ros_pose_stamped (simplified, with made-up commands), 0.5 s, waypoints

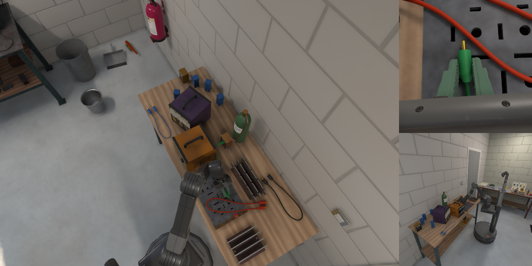R 536 80 37, -11 -59 -80, -99 17 0, 18. Base. Camera 142 -161 1793, 28 35 -90, 76 -65 -2
pose: {position: {x: 0.5361, y: 0.0797, z: 0.0370}, orientation: {x: 0.611, y: -0.725, z: 0.204, w: 0.244}}
gripper: {position: 0.0175}
base: {forward: 0.0000, left: 0.0000, turn_left: 0.000}

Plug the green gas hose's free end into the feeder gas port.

pose: {position: {x: 0.5345, y: 0.0798, z: 0.0470}, orientation: {x: 0.611, y: -0.725, z: 0.204, w: 0.244}}
gripper: {position: 0.0000}
base: {forward: 0.0002, left: 0.0000, turn_left: 0.000}
